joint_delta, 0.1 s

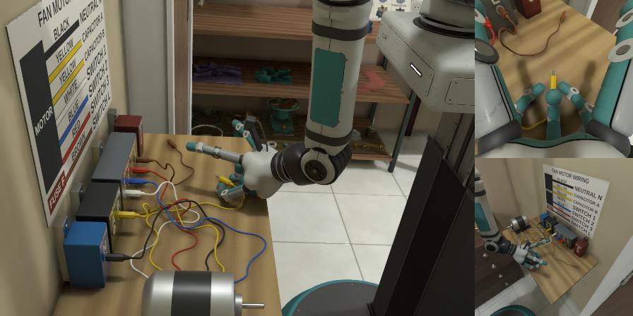R joints -39 64 123 75 -57 153, 468 73 17, 63 -53 -56, -73 -16 -67, 88, tips 0 -119 127, 112 -36 129, 8 15 145, 12 -17 93, -25 -7 143. Torso joints 863. Base. Camera 492 847 556, -4 -85 -53, -100 1 7

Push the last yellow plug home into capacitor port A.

R500505496499499501503t500500500i500500500m505501501r500500500l506500501
